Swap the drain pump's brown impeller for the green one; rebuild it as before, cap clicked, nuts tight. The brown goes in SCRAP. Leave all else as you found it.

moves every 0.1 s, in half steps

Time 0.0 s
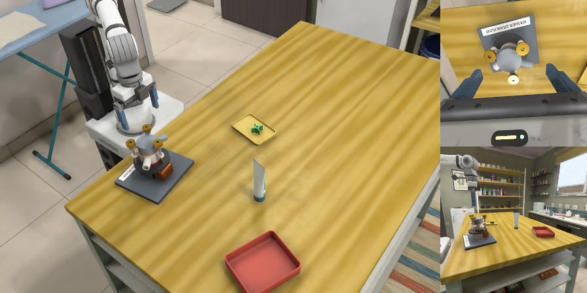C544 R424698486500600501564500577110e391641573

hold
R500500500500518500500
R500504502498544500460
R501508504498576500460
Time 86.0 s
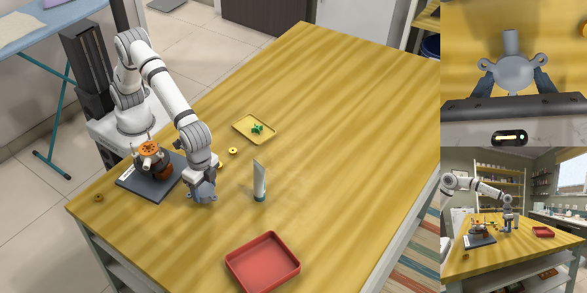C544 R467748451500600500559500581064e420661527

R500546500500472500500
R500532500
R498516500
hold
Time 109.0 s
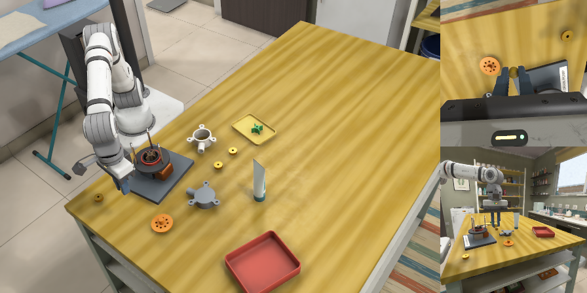C544 R413725436500600500430500572015e397655528

R497614487498530500500
R496610491500532500500
R498602493500530500500
R499586498500526500500
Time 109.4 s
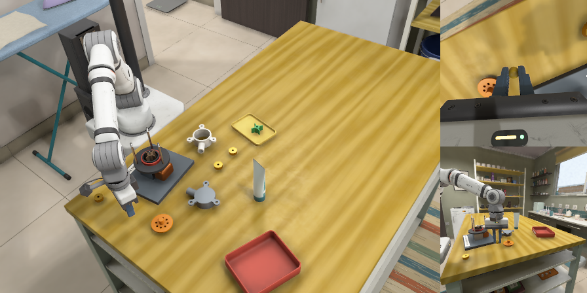C544 R413746434500600500447500585015e398659523

R500570500500520500500
R500550500500512500500
R500536500
R500516500
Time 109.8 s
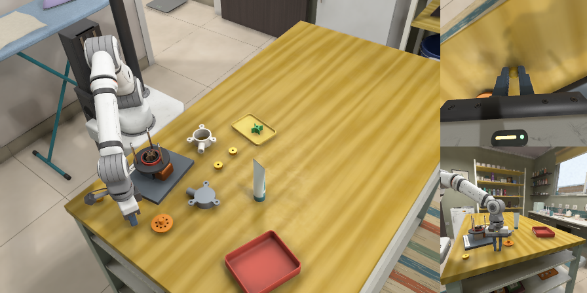C544 R413756434500600500453500588015e399661519

hold
R500504500500500500500
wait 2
R500504500500500500512
hold
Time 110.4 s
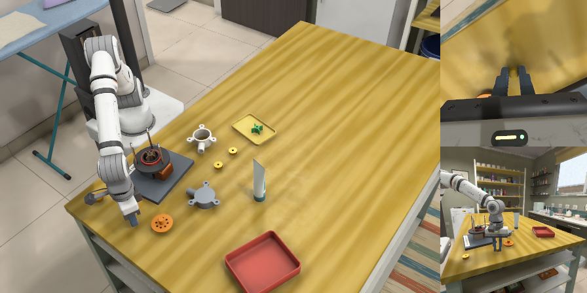C544 R413756434500600500453500588022e399661519

hold
hold
R500486500
R500464500
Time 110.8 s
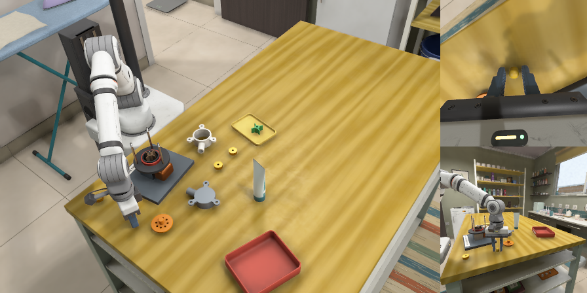C544 R413755434500600500453500588027e399661519

R500432502500506500500
R501410504500514500500
R502396509500524500526
R504392516500532500500
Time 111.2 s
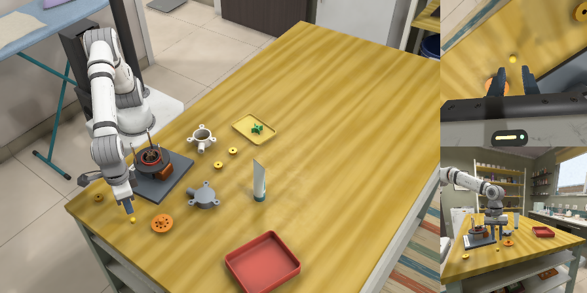C544 R413737435500600500464500593028e398658524

R506392526500538500500
R509396535500540500500
R512404549500540500500
R517412562500540500500
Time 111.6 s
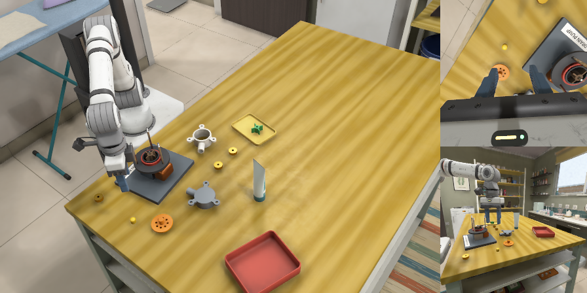C544 R415717443500600499491501600053e397652533

R519426577502540499500
R522444590502540499500
R525466597500540498500
R527482604500540500500
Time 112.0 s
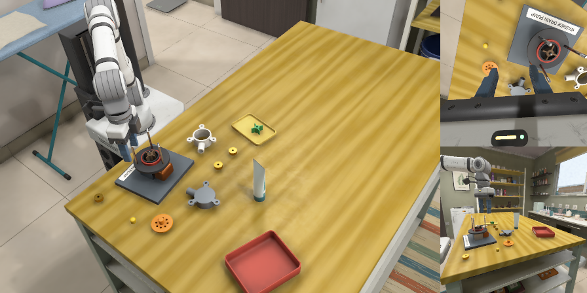C544 R420707461500600499519501598053e396646549

R525500603500540500500
R525516597502540500500
R521526580502536499500
R515528555502530499500
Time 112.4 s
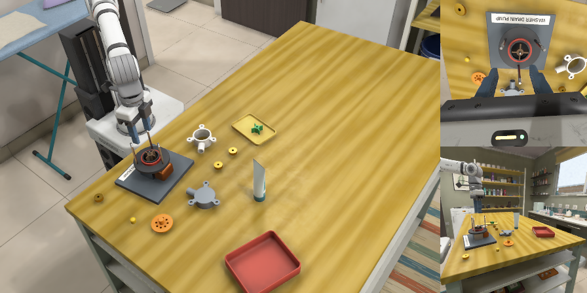C544 R424710479500600499544501590053e393642566

R507522529502520499500
R503512511500510500500
hold
hold
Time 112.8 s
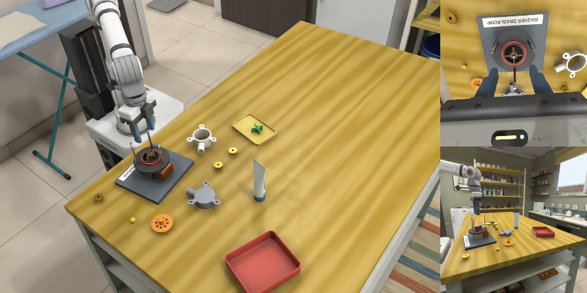C544 R425712482500600499550501587053e392642569

hold
R498510500500504500500
R498524500500508500500
R500552500
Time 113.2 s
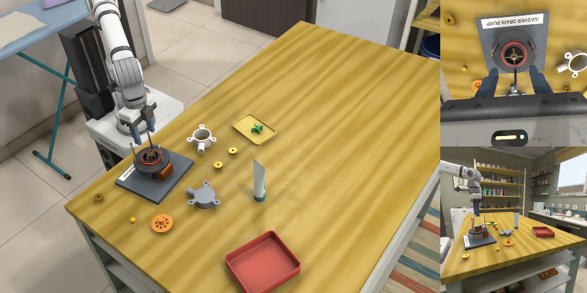C544 R424715482500600499553501585053e392642569

R500576500
R500584500
R500574500
R500554500
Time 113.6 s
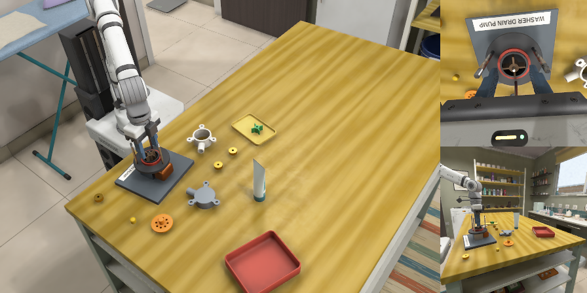C544 R424731482500600500553500585053e393642565

R500538500
R500518500
R500506500
hold
R500498500500500500460
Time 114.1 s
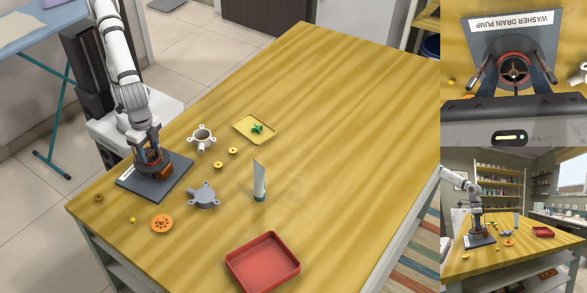C544 R424734482500600500553501585053e394642564

R500500500500500500460
R500500500500500500460
R500500500500500500460
R498498500500500500460
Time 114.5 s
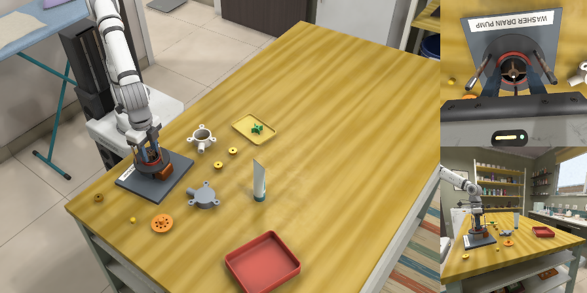C544 R425734482500600500553500585041e394642564

R498498500500500500490
R498498500500500500490
R498498500500500500490
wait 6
R498490500
R498480500
R498472500
R498464500
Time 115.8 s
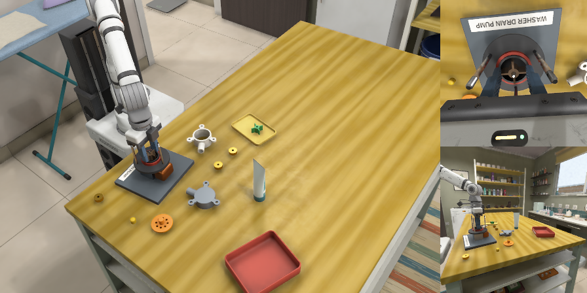C544 R424734482500600500553500585041e394642564

R500468500
hold
hold
hold
R500478500
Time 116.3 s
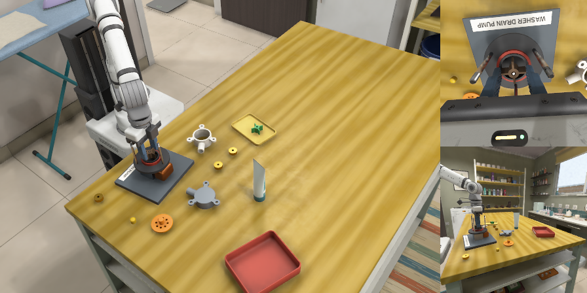C544 R425732482499600500553500585041e394642565

R500468500e499484504
R500452500e499468504
R498436500e499454506
R498412500e495452511
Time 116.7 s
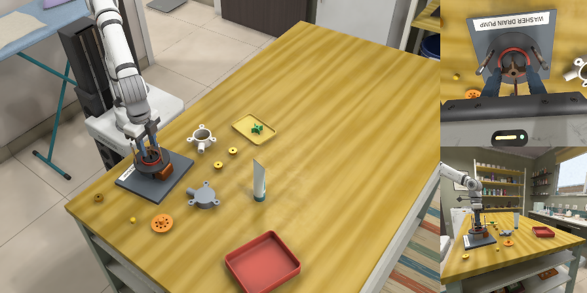C544 R425726482499600500553500585041e394637565

R500412502e495452511
R499440504e499456504
R500462500e500458498
R500478500e502458492
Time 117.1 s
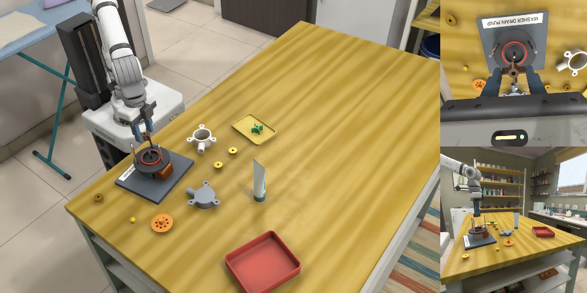C544 R424712482500600499553501585041e393628566

R500472502e501456494
R500466500e501456496
R500456500e500456500
R500464502e501456496
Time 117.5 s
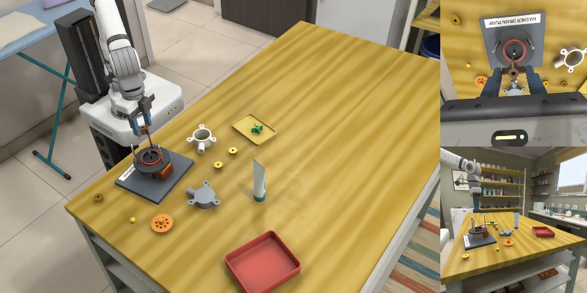C544 R424705482500600500553501585041e393619566

R500478500e501464496
hold
R500500500
hold
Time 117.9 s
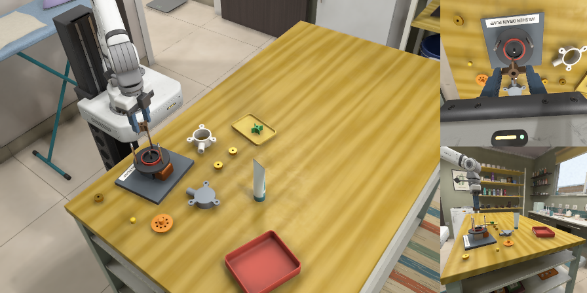C544 R424703482500600500553500585041e394614565

hold
hold
R512492486499502496500
R526488472498506493500
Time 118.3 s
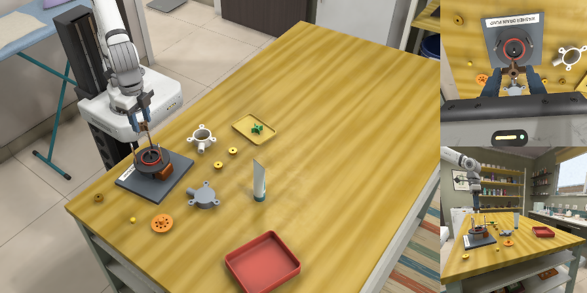C544 R425702481501600499553500585041e394615565

R549494446496510491500
R566504428494512490500
R578514415492512490500
R580520413490514489500
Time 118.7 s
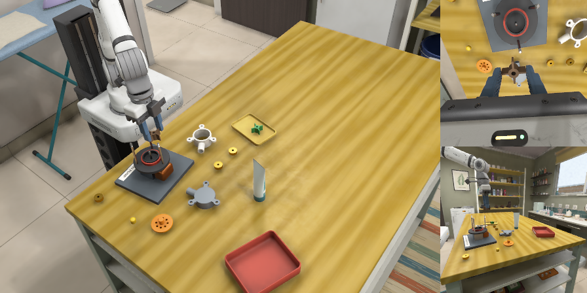C544 R437702468506600496559499581041e399617553

R580522415490514489500
R580524415490514489500
R578526413490512489500
R578528413490512489500
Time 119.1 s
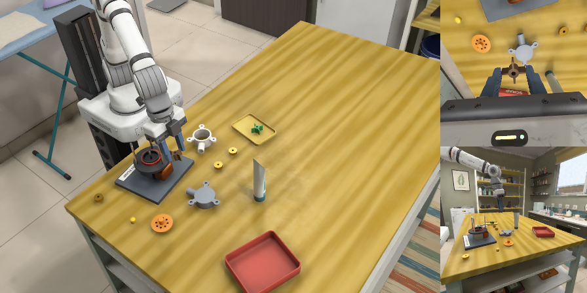C544 R453707451512599489567500575041e407624539

R578528415490512489500
R578530415488514489500
R576532414488514489500
R576534414488514491500
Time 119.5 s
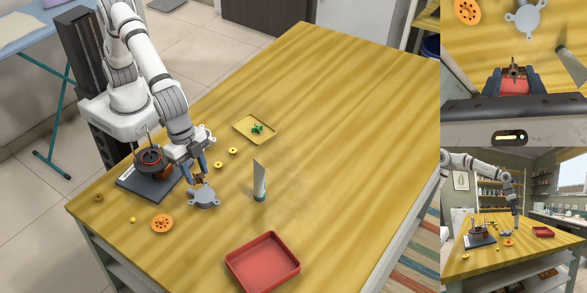C544 R469713435518597482573500568041e416633525

R575536416490514491500
R575538416488512491500
R573538416488512491500
R573540418488512491500
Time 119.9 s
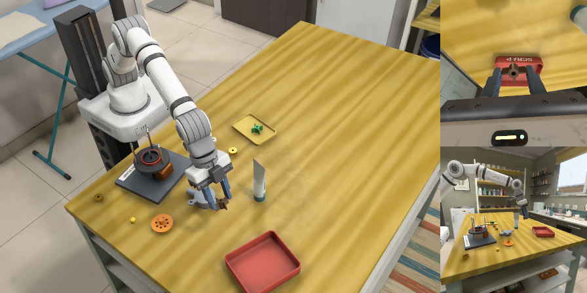C544 R484721418521594473579500562041e426647513

R571544417488514491500
R570548421487514493500
R562550429487514493500
R552550441487512493500
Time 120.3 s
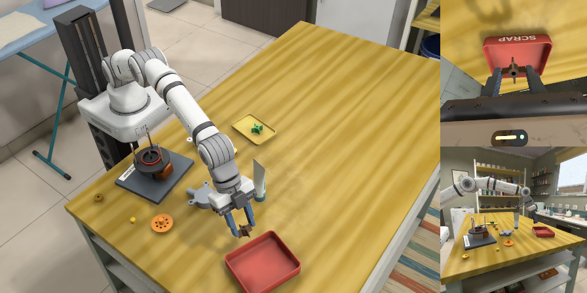C544 R498731403523591465584500554041e435668502

R533544459489510493500
R519532476491508494500
R507516489495506497500
hold
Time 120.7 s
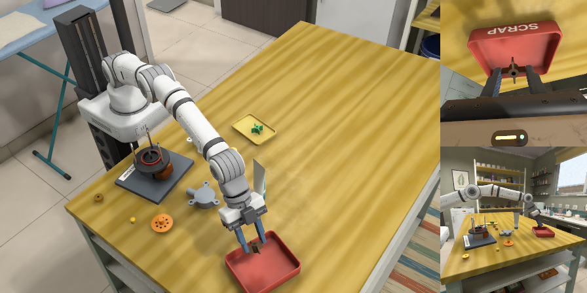C544 R502738397524588458587499549041e439677500

R500500500
hold
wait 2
R498516500500500500508
R498534500
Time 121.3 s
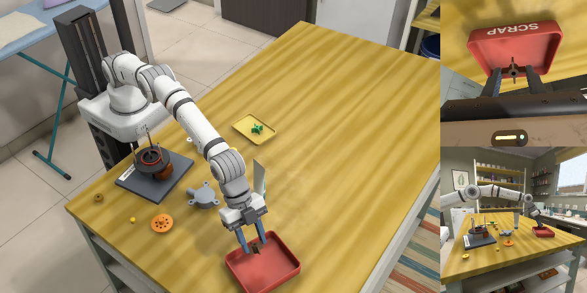C544 R502739397524588458587500549041e439677500

R499548498
R501546496
R500540498
R500530498
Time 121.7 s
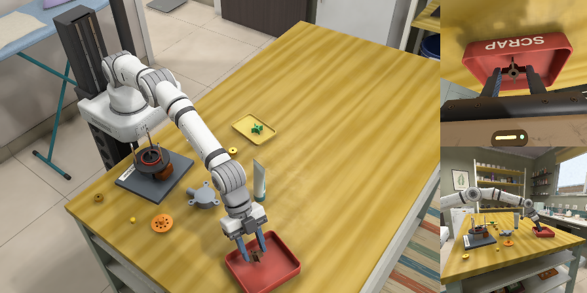C544 R502748396524588458587500549042e439681498

R503516497
R504510493
R504510491
R505514489500500500508
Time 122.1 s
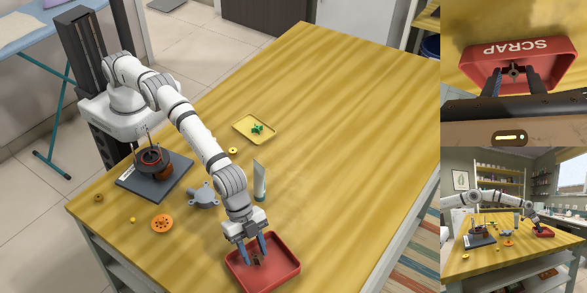C544 R503750395524588458587500549042e440684497

hold
hold
hold
hold
hold
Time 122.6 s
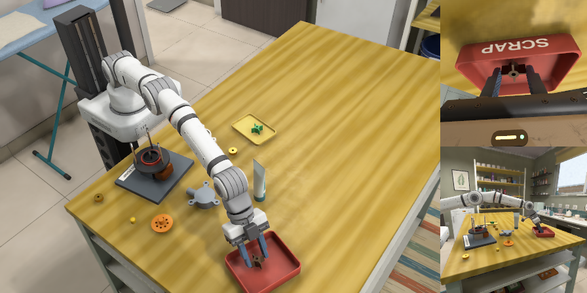C544 R504751394524587458587500549042e440686497

R500506502500500502511
hold
hold
hold
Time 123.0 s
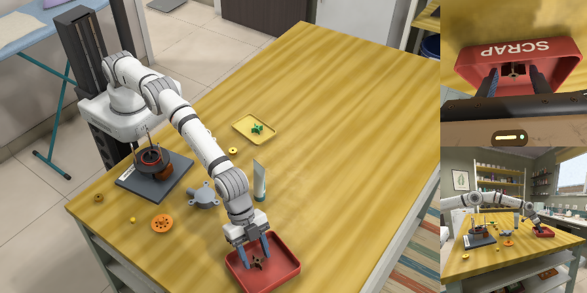C544 R504752394523587457587500549053e440686497

R498488501
R498476501
R497456505
R495438511
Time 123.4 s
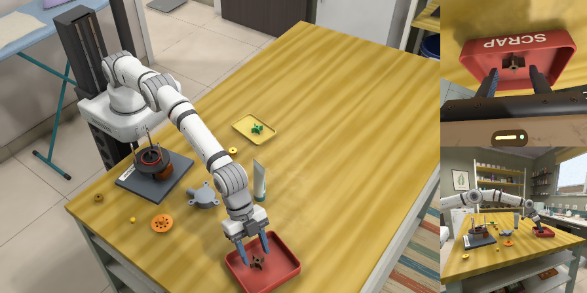C544 R503746395523587457587500549053e440684498

R486426523502500500500
R472420544504500501500
R457422561505502503500
R450424574507504504500
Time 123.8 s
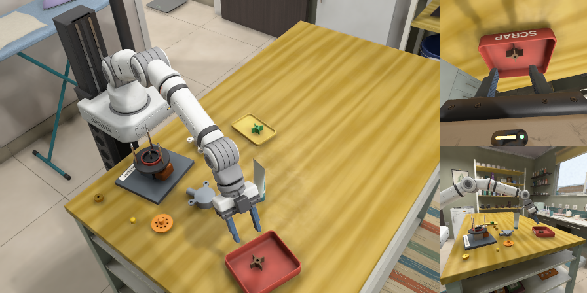C544 R497731404522589459588500548053e436666504

R449432578511504505500
R446438581511504505500
R447444586511504505500
R449450592511504507500
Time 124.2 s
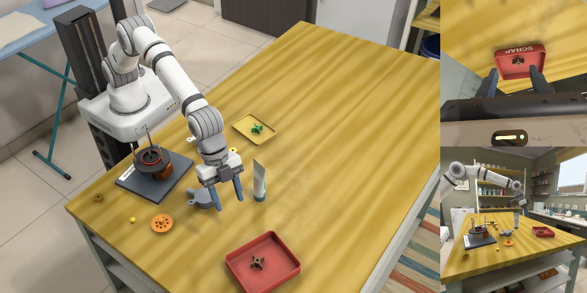C544 R486719420518592465589500545053e428646516

R456458598513504507500
R463466604513504505500
R472470608511504505500
R481476613511504505500
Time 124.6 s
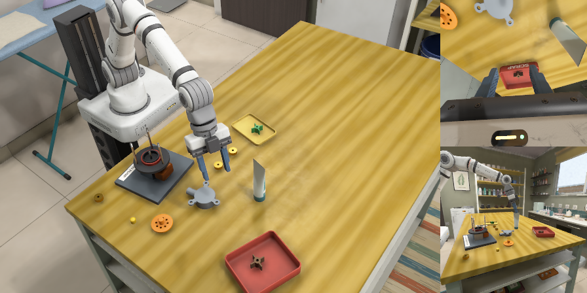C544 R479712441514595471590500543053e421632530

R493484616511504505500
R503492616511504505500
R514496615511504505500
R522500615511504505500
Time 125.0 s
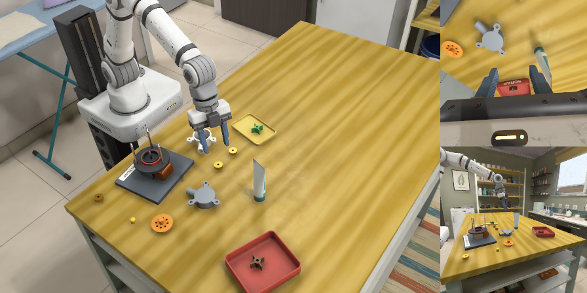C544 R480710464510597477592500540053e417624544

R531504613513504505500
R538508611513502505500
R542510608511502505500
R547512605512504503500
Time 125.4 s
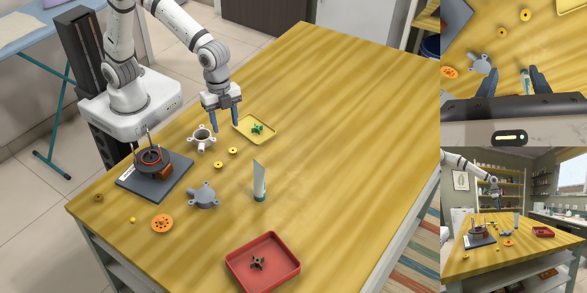C544 R487712486506598484592501538053e417621552

R552514604512504503500
R557516601512504503500
R559518598511504505500
R562518596512504503500
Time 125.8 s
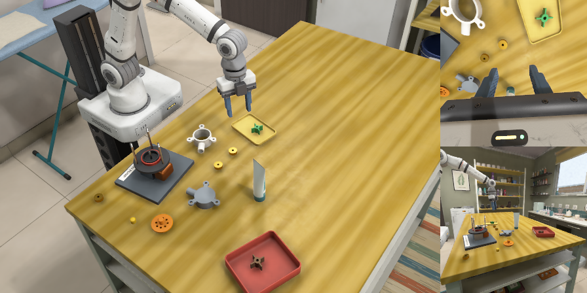C544 R498715507503600491594501535053e422622557

R560518594512504503500
R561516590512504503500
R555514576512502503500
R543512557510502502500
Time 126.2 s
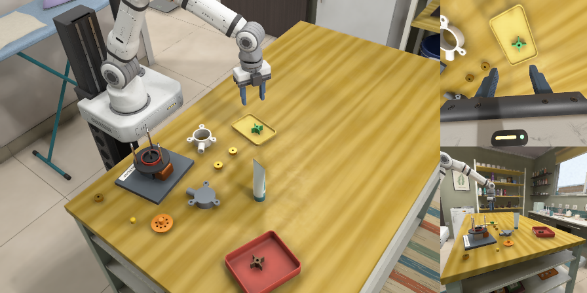C544 R510718523500600498594501534053e429624560

R525508533
hold
R501500502
hold
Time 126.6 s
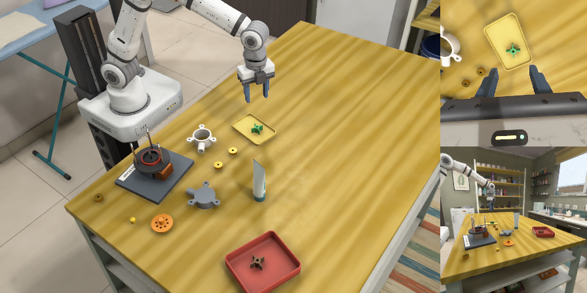C544 R512719526500600499594500533053e432625560

hold
R500500500
R500508500e500510500
R500522500e500524500
R500538500e500538500
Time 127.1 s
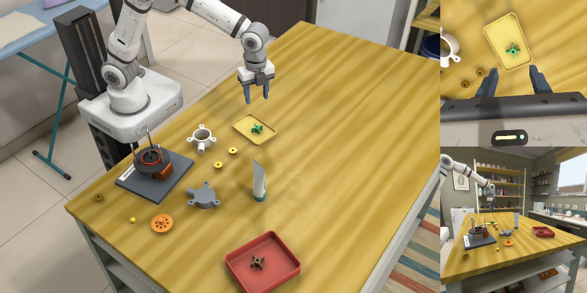C544 R512721526500600499594500533053e432627560

R500548500e502544499
R500554500e502546499
R500552500e502546499
R500546500e500546500
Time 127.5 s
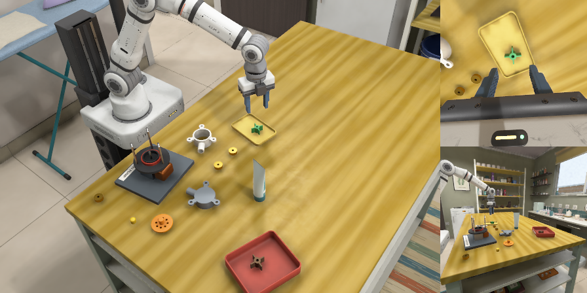C544 R512731526500600499594500533053e433636560

R498544501e498546500
R498544500e498546500
R500544500e500546500
R500544500e500546498
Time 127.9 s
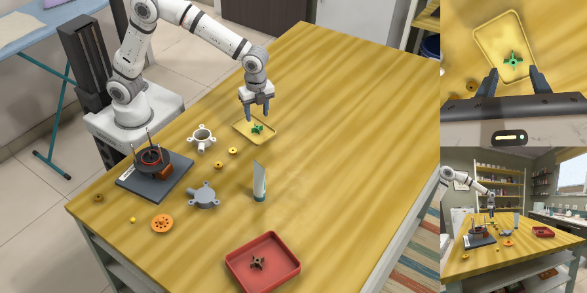C544 R512740526500600499594500533053e432645560

R500540502e498544500
R500528500e496540501
R500512500
hold
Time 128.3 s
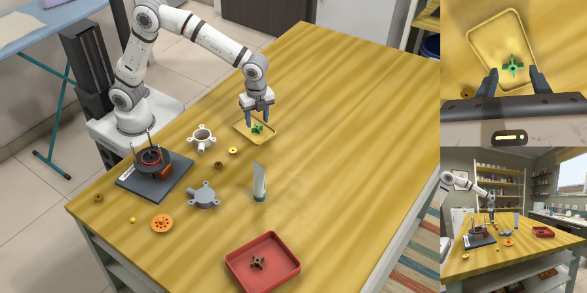C544 R512746526500600499594500533053e432653560

hold
hold
hold
hold
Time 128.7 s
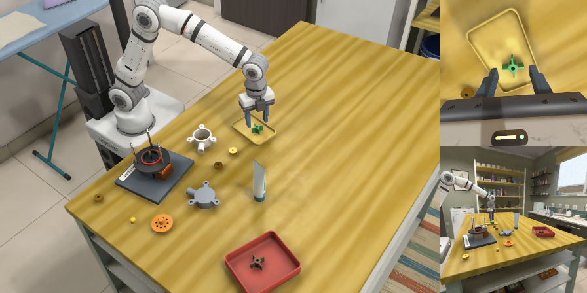C544 R512746526500600499594500533053e432653560

R499510498502500500500
R499522496
R499530496
R500526500
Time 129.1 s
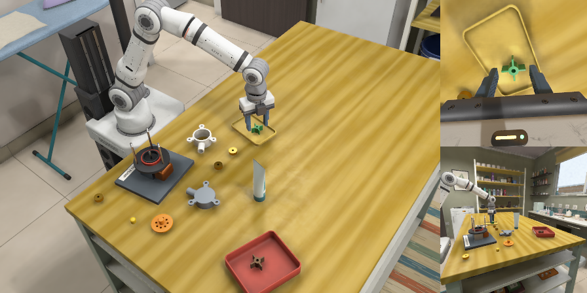C544 R512750526500600500594500533053e433654559

R498516501
hold
hold
R500500500500500500460
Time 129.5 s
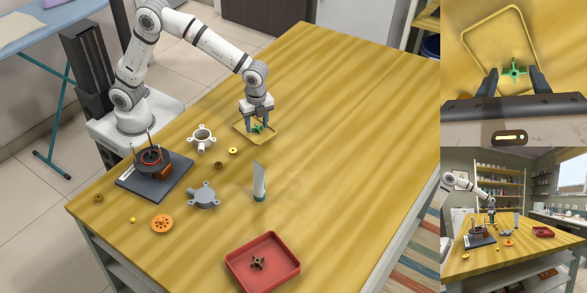C544 R511752526500600500594500533053e434654559

R500500500500500500460
R500500500500500500460
R500500500500500500460
R500500500500500500490
R500500500500500500490
R500500500500500500490
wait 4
R500486500
